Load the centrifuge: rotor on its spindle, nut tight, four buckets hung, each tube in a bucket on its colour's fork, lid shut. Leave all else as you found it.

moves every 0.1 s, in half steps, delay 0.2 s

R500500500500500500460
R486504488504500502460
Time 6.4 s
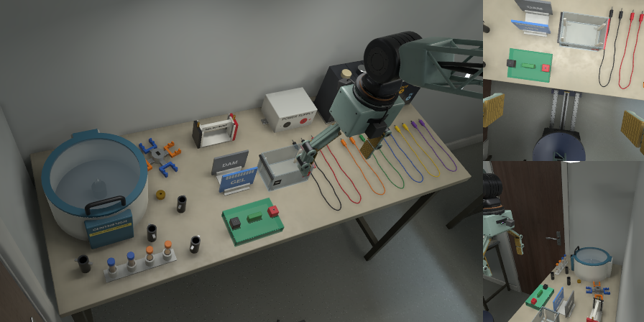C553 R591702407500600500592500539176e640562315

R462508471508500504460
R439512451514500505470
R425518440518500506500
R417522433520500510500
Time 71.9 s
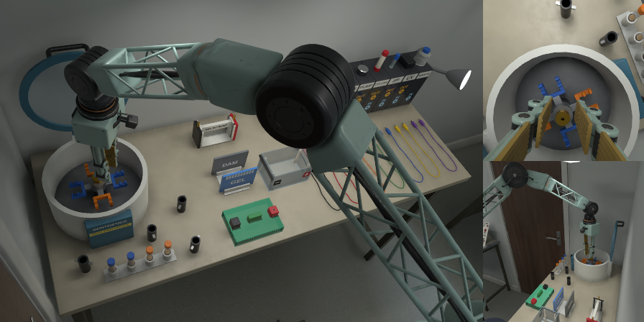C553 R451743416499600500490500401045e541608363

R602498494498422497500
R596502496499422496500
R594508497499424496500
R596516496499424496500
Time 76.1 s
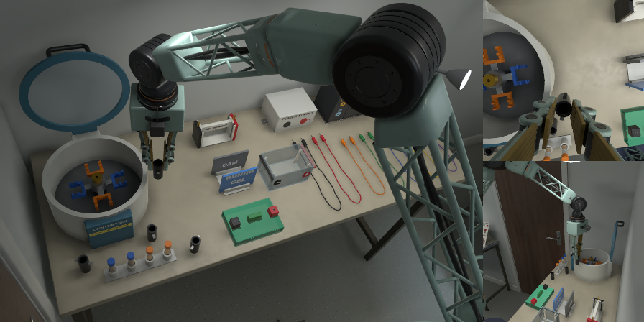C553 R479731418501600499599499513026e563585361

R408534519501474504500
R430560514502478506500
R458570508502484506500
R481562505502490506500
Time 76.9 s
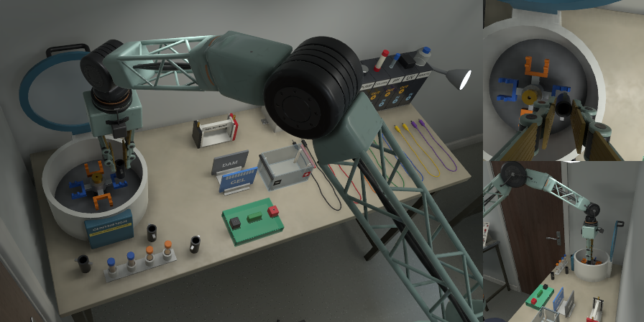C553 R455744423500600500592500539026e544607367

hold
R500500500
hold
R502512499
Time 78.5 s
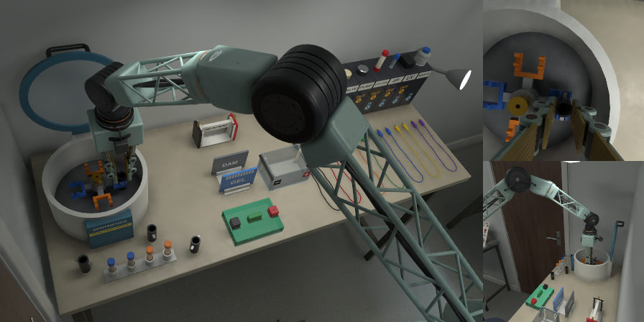C553 R455758423500600500592500539026e540613369

hold
hold
hold
hold
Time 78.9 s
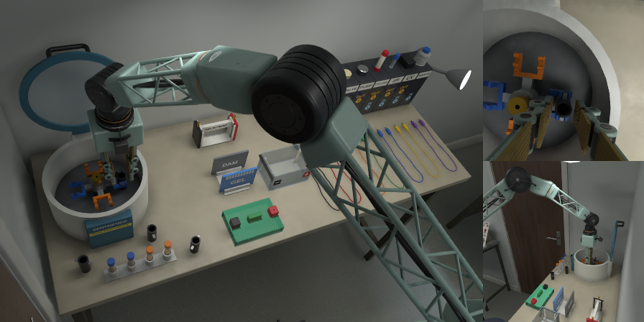C553 R455759423500600500592500538037e540613370

hold
hold
R500472500
R503444498500504500500
R519420488500510500500
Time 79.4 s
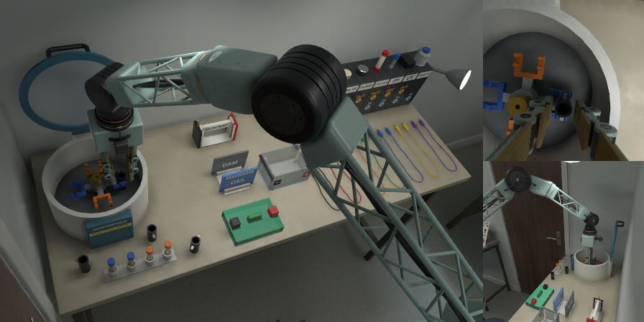C553 R455759423500600500592500538037e540613369

R537424473500516500510
R559442456500522500500
R576464445499526498500
R586488438498530497500
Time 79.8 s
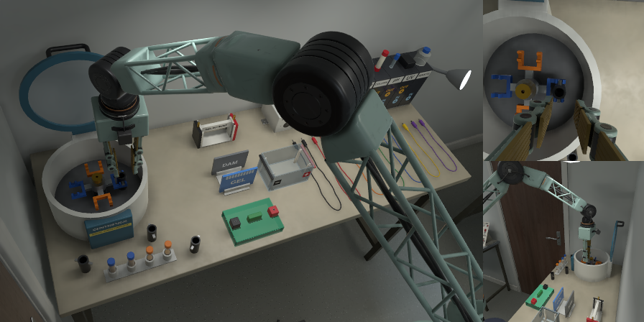C553 R460743419499600500595501530039e546603365

R590496437498532497500
R589502435498532497500
R588508437498534497500
R588512437496534495500
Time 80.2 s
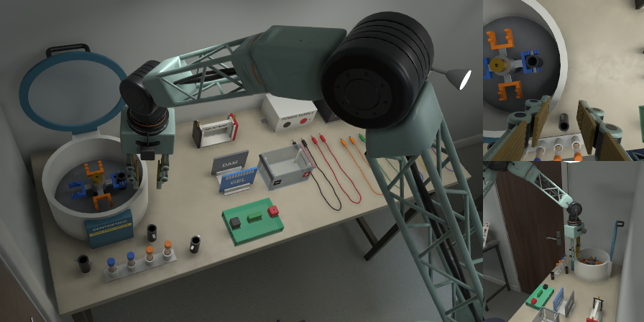C553 R478740406498600501600501508047e558587357

R588516437496532495500
R584524439498532497500
R583534440498530497500
R576548445496526495500
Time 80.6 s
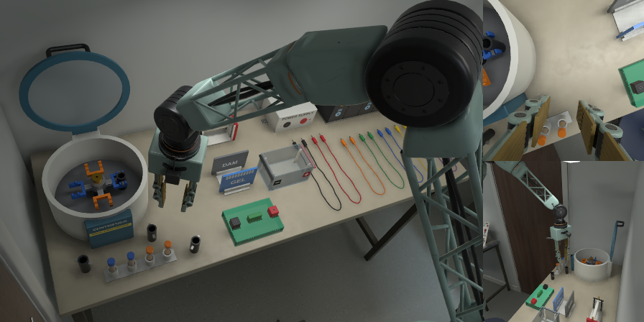C553 R496743393498600501599502484047e568576350

R565562454496522495500
R541564471498516497500
R520554487498510497500
R506532495
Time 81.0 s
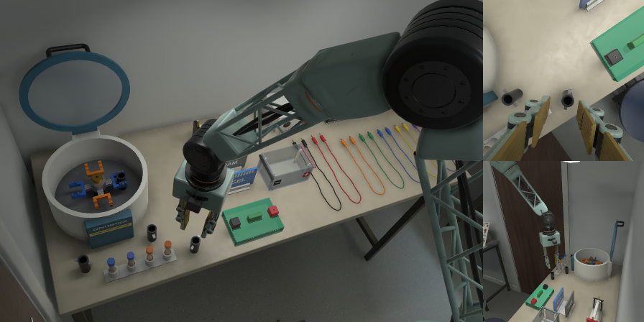C553 R511754382499600500594501466047e571573347

R500514500
hold
hold
hold
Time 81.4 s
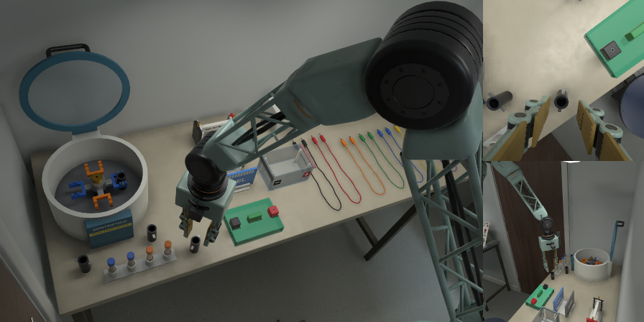C553 R512760381500600500593500463047e568576349

hold
R498522501500506500500
R496542501500510500500
R494550502500508500500
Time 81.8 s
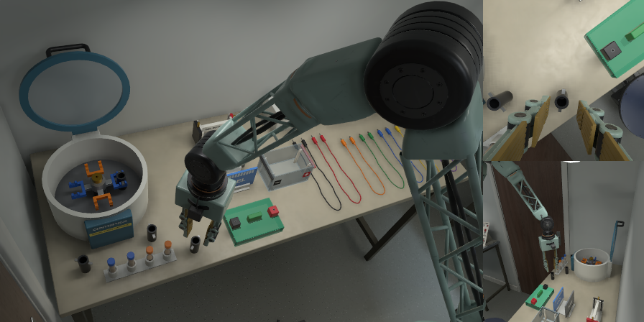C553 R512760381500600499593500463047e568576349

R498538501
R500520500
hold
hold
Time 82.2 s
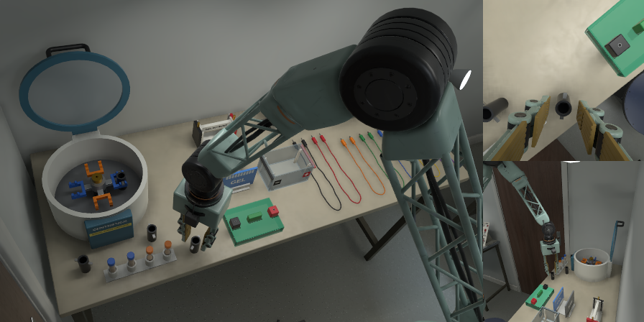C553 R512769382501600499591499459047e562582352

R500500500500500500470
hold
hold
hold
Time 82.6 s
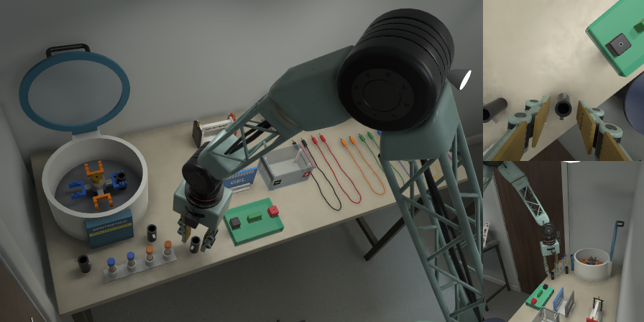C553 R512769382500600499591499459042e561582353

hold
hold
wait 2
R500470500500498500500
R498440501501496502500
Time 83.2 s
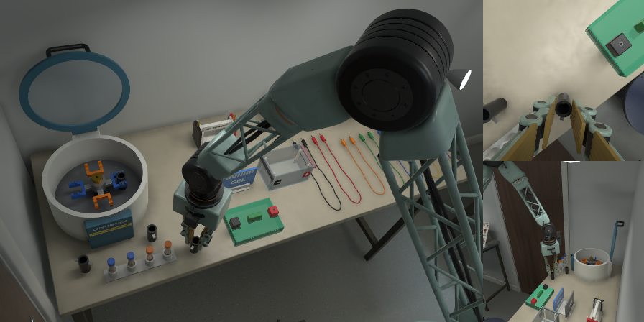C553 R512769382500600499591499459026e561582353

R490410503500490500500
R476402508500486500500
R460402514500482497500
R444410519499480498500
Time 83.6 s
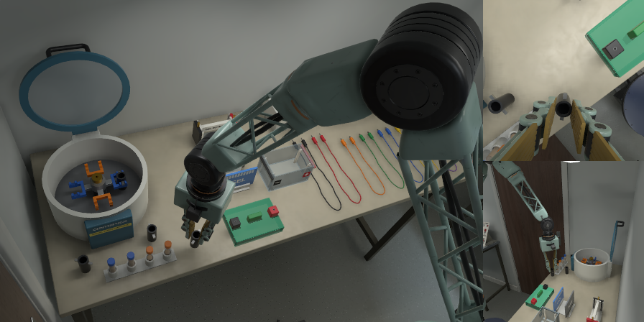C553 R511759382499600500593501462026e568576349

R423426525499476498500
R411440529500474500500
R402458531501474502500
R396470533501474502500
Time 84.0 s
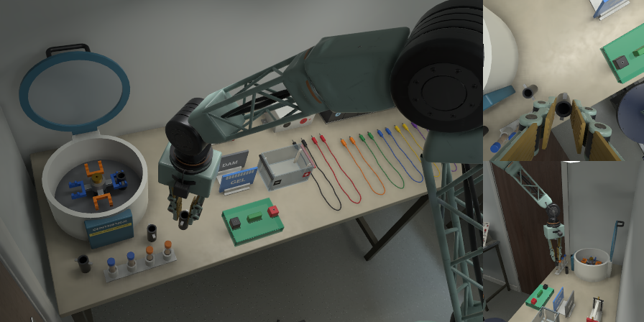C553 R500739386501600500597499476026e572572345

R393484535500472503500
R392492534500472503500
R392498534501472504500
R390504535502472506500
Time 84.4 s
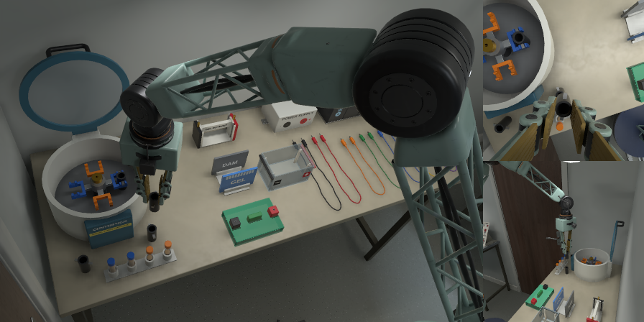C553 R479732393502600499600498496026e562579348

R390508535502472506500
R390512535501474504500
R392514534501476504500
R392522534501478504500
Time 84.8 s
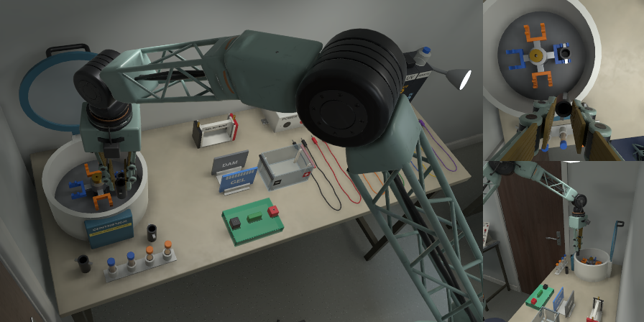C553 R457731400502600499599498516026e549593353

R395532534502480506500
R403542532502482506500
R430552521504488505500
R460552511504492505500
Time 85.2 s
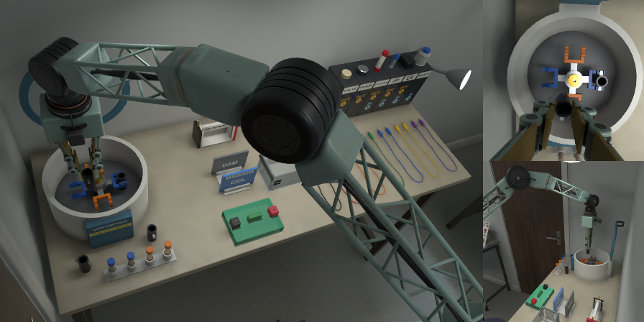C553 R435734407502600498595498532026e533613358

R482536504
R494514502501498504500
hold
hold
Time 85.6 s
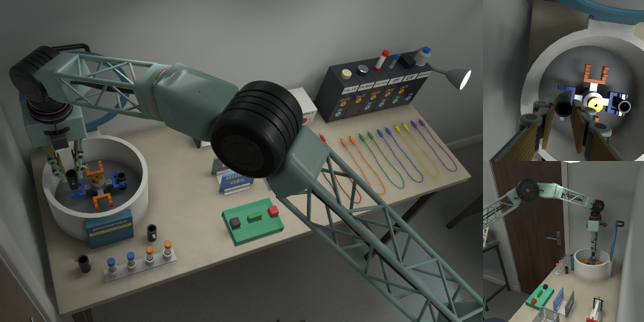C553 R425744411501600500593499538026e526626361

R499522498
R498542497
R498560497
R499556498
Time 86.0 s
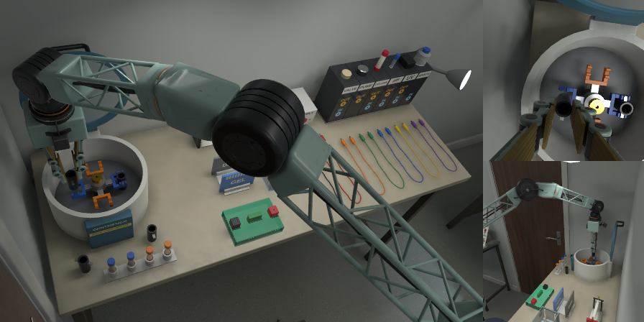C553 R425745411500600500592500538026e526626361

R500548500
R500534500
R500516500
hold
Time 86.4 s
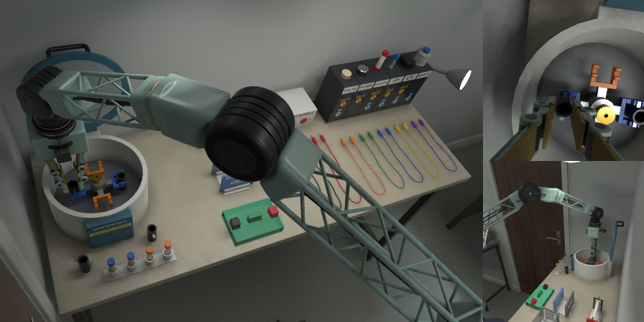C553 R425757410501600500592500538026e524631362

hold
R500502500
hold
hold
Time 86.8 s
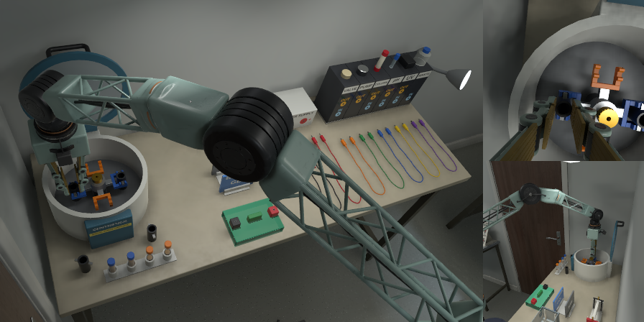C553 R425758410500600500592500538026e523632362

hold
R500502500500500500511
hold
hold
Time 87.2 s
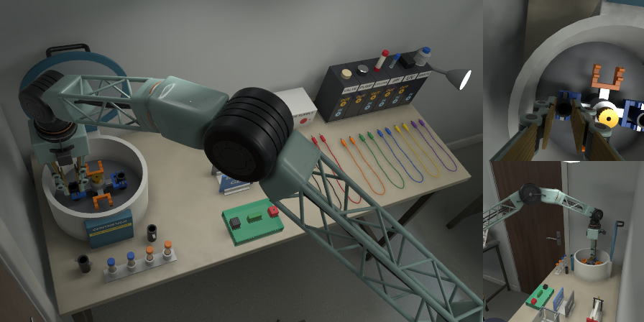C553 R425758410500600500592500538026e524632362

hold
hold
hold
hold
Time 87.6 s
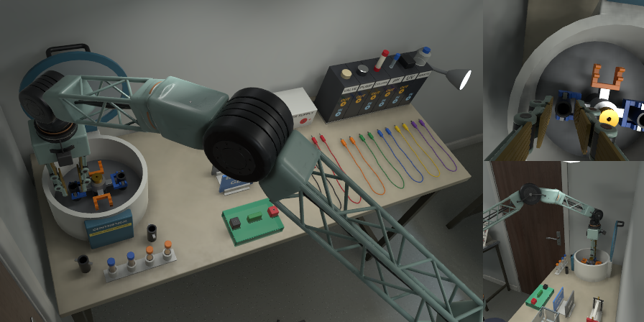C553 R425759410500600500592500538037e523632362

hold
R500496500
R500470500500498500500
R501440494500494500510
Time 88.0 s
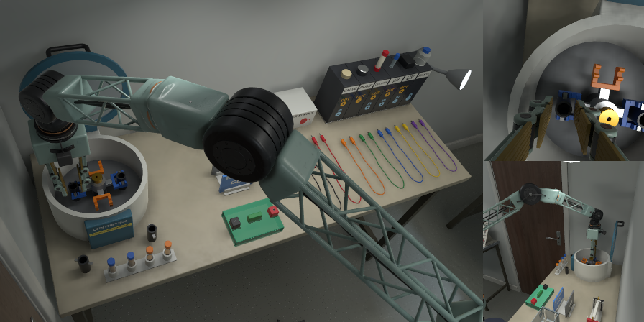C553 R425759410500600500592500538037e523632362

R509422473500482500500
R518430445500470500500
R526454416500458500500
R532478399500452497500
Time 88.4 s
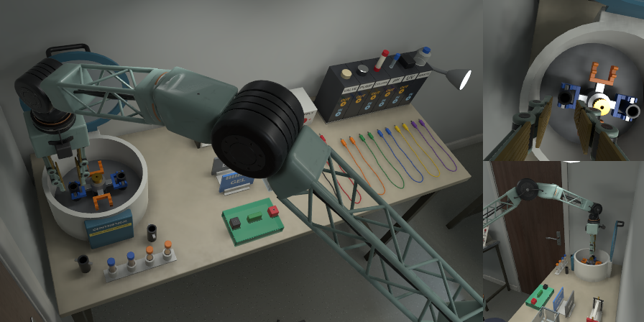C553 R426747407499600500589501546045e526625360

R535496392500446497500
R535500389498442497500
R536502390498442497500
R533514396498446497500
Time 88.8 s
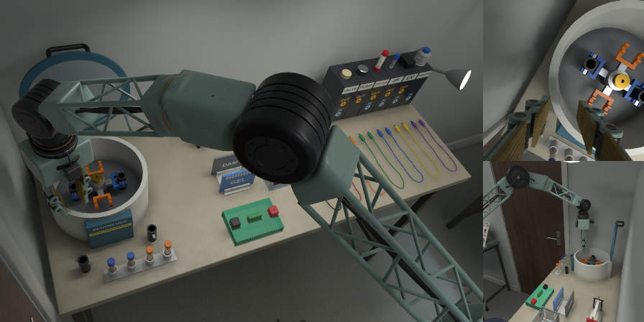C553 R432742385499600501566500575047e532609347

R528544412498452497500
R521574436498458497500
R511584466498470497500
R505568486497482500500
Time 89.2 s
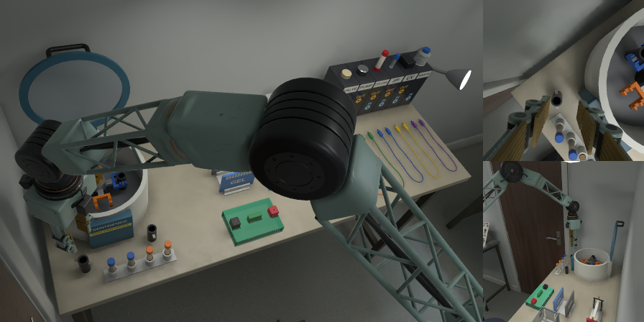C553 R439748365499600501533499594047e535600336

R500536497497492500500
R500514500
hold
hold
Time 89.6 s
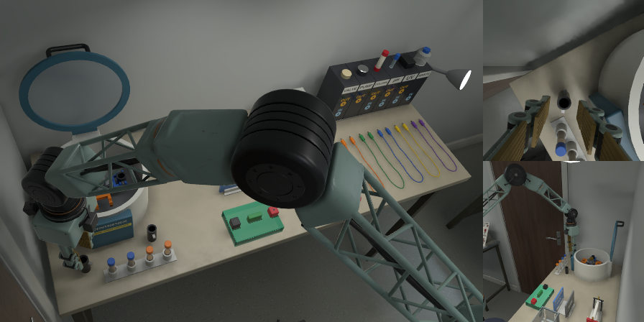C553 R439760362501600500521500598047e530605335

R501522502500496500491
R502542503500494500500
R501550502
R500538500
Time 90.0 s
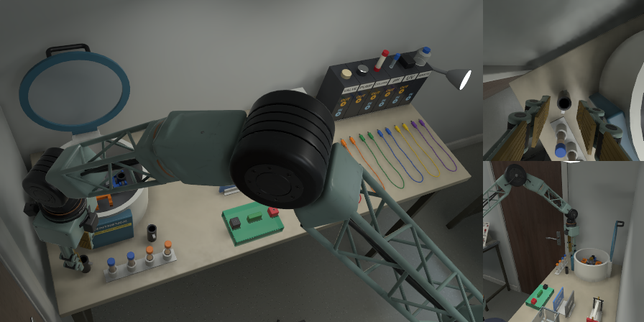C553 R440763362501600500520500598046e530606335

R500520500
hold
hold
R499498498500500500479
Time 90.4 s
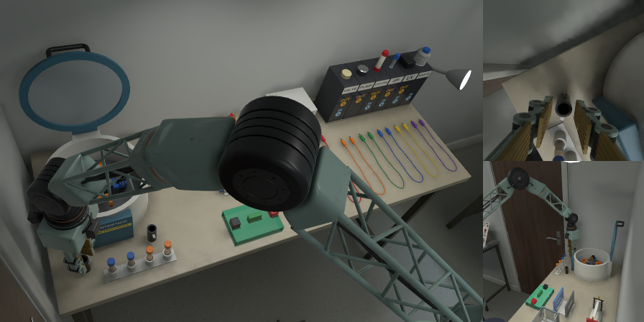C553 R440770363501600500519500598038e527610336

hold
R500500500
hold
hold
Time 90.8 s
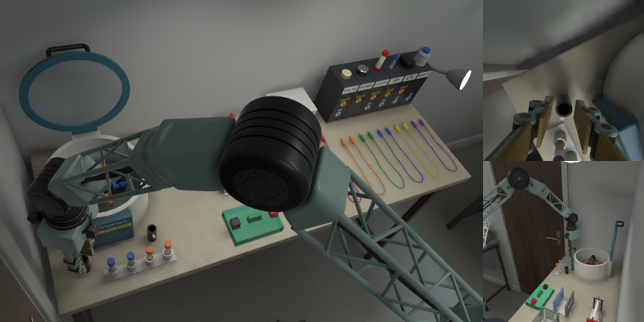C553 R440769362501600500519500598033e527610336

hold
hold
hold
R500474500500498500500
R498444501500496500500
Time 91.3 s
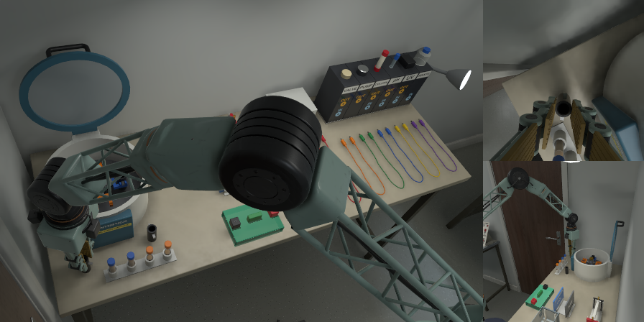C553 R440769363501600500519500598026e527610336

R498412504500492500500
R499400508500488500500
R499396518499486498500
R498396530499484498500
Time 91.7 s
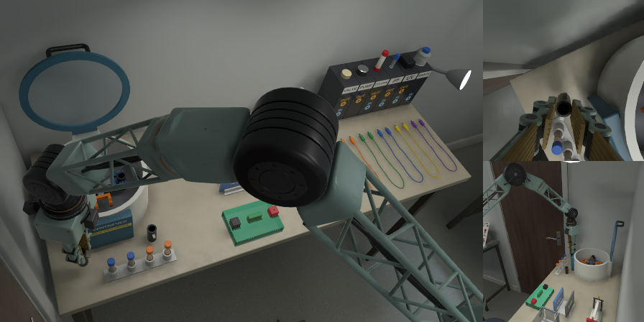C553 R440757363500600500515500599026e531605335

R494410548499482498500
R495424568499480498500
R492452587500478500500
R491480601500478500500
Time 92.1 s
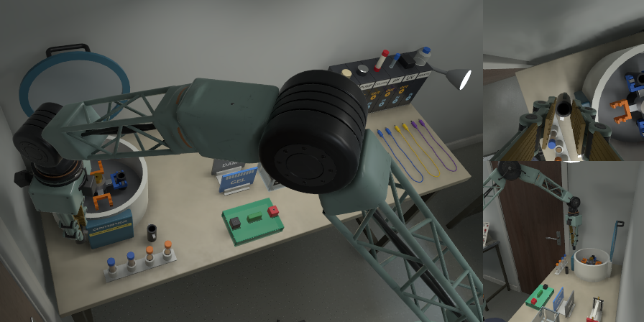C553 R439736370500600500502500600026e538597336

R489500610500478500500
R489506613503480500500
R489508610503480500500
R491512609504480502500
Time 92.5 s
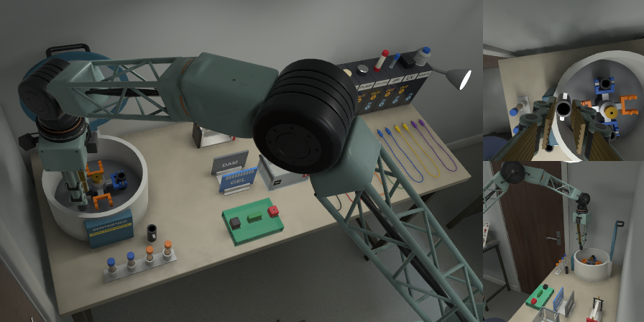C553 R437731391501600498486502599026e538602347

R489516610504480502500
R490518607502482503500
R490528604501484502500
R491538596501486502500
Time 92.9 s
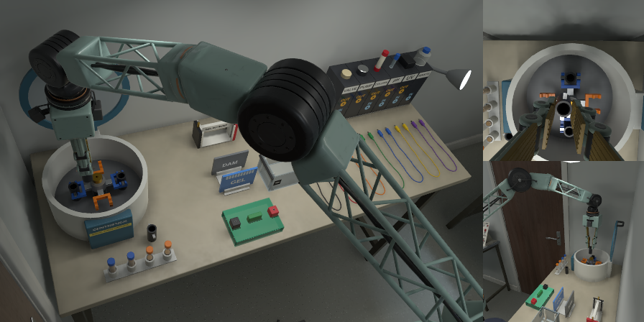C553 R435733414501600499471501596026e535613360

R493548569504490502500
R497548538
R498530514504498502500
R500512503
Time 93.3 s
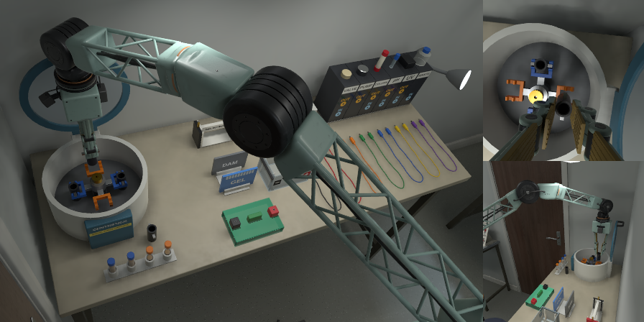C553 R434741431501600498463502593026e531628372

hold
hold
R499522498
R497542500500498500500
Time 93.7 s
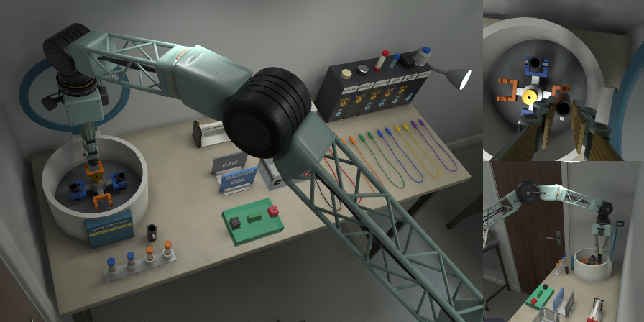C553 R434744432500600499463501593026e531629373

R497558500
R500556500
R500546500
R500534500
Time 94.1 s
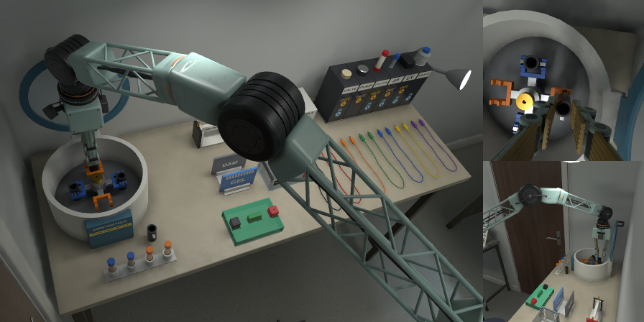C553 R433752432501600499462501592026e529633374

R500516500
hold
hold
hold
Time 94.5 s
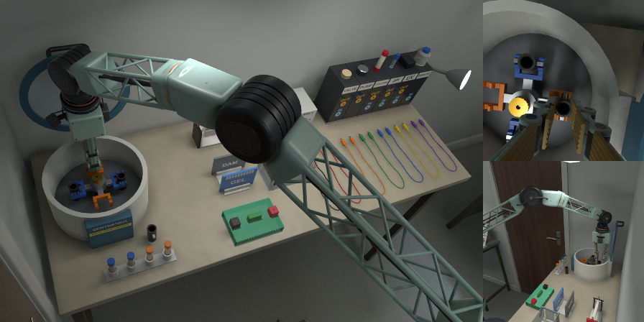C553 R434758432500600500462501592026e528635375

hold
hold
hold
R500502500500500500511
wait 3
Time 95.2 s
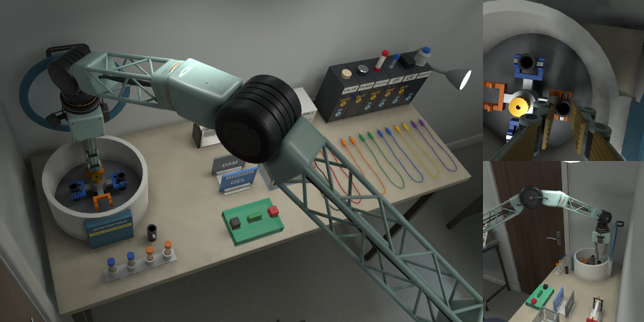C553 R434758432500600500462501592027e528635375

hold
hold
hold
hold
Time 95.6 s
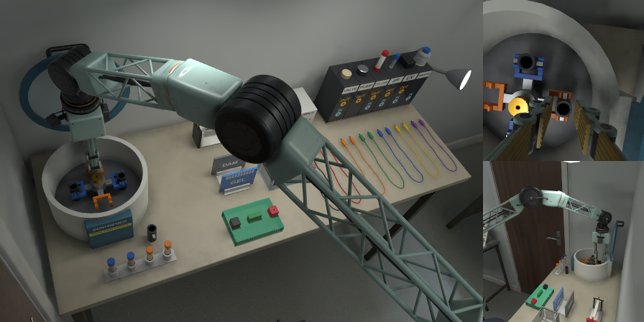C553 R434758432500600500462501592037e528635375

hold
R500472500500502500500
R503442498500508500500
R516414485500522500500
